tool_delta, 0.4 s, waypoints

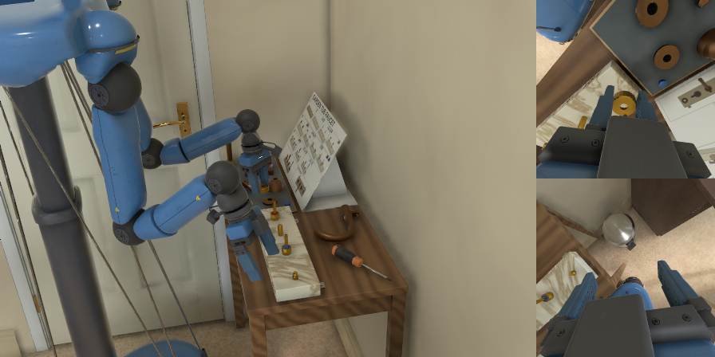R -53 790 1086, 35 93 -14, -38 0 -93, 94. L -74 889 1634, 11 99 -4, 66 -5 75, 35. Base. Camera 1009, -3 47 88, 100 6 0

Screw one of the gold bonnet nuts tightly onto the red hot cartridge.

R500500500500500500500 L451463496500497459492 B500500500
